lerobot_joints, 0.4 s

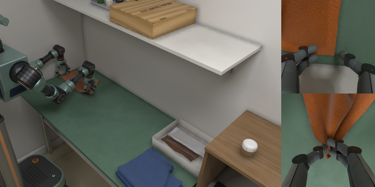R joints 31 -13 76 -4 -103 18, 589 -113 47, 8 13 -99, 97 -22 5, 0, tips 0 -8 146, 12 5 148, -12 6 146. L joints 37 -1 67 -4 -100 -7, 621 242 39, 7 5 -100, -99 13 -7, 46, tips 0 32 145, 12 -31 147, -12 -31 147. Torso joints 694. Base. Camera -540 -1424 1243, 66 48 -58, 61 -79 4
{"right_j1.pos": 31.3, "right_j2.pos": -12.9, "right_j3.pos": 76.3, "right_j4.pos": -4.4, "right_j5.pos": -102.5, "right_j6.pos": 17.9, "right_grip.pos": 0, "right_thumb_x.pos": 0.0, "right_thumb_y.pos": -7.6, "right_thumb_z.pos": 146.0, "right_index_x.pos": 11.5, "right_index_y.pos": 5.4, "right_index_z.pos": 147.5, "right_middle_x.pos": -11.5, "right_middle_y.pos": 6.3, "right_middle_z.pos": 145.8, "left_j1.pos": 37.3, "left_j2.pos": -1.0, "left_j3.pos": 67.0, "left_j4.pos": -3.9, "left_j5.pos": -99.9, "left_j6.pos": -7.4, "left_grip.pos": 36, "left_thumb_x.pos": 0.0, "left_thumb_y.pos": 32.1, "left_thumb_z.pos": 145.3, "left_index_x.pos": 11.5, "left_index_y.pos": -30.6, "left_index_z.pos": 146.5, "left_middle_x.pos": -11.5, "left_middle_y.pos": -30.5, "left_middle_z.pos": 146.8, "t1.pos": 693.5, "forward.pos": 0.0, "left.pos": 0.0, "turn_left.pos": 0.0}

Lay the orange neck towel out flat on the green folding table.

{"right_j1.pos": 31.3, "right_j2.pos": -12.9, "right_j3.pos": 76.3, "right_j4.pos": -4.4, "right_j5.pos": -102.6, "right_j6.pos": 17.9, "right_grip.pos": 0, "right_thumb_x.pos": 0.0, "right_thumb_y.pos": 13.2, "right_thumb_z.pos": 134.6, "right_index_x.pos": 11.5, "right_index_y.pos": -12.3, "right_index_z.pos": 138.7, "right_middle_x.pos": -11.5, "right_middle_y.pos": -6.9, "right_middle_z.pos": 139.6, "left_j1.pos": 37.0, "left_j2.pos": -0.7, "left_j3.pos": 64.8, "left_j4.pos": -2.9, "left_j5.pos": -97.6, "left_j6.pos": -7.2, "left_grip.pos": 36, "left_thumb_x.pos": 0.0, "left_thumb_y.pos": 32.2, "left_thumb_z.pos": 145.2, "left_index_x.pos": 11.5, "left_index_y.pos": -30.4, "left_index_z.pos": 146.5, "left_middle_x.pos": -11.5, "left_middle_y.pos": -30.4, "left_middle_z.pos": 146.8, "t1.pos": 693.6, "forward.pos": 0.0, "left.pos": -0.2, "turn_left.pos": 0.0}
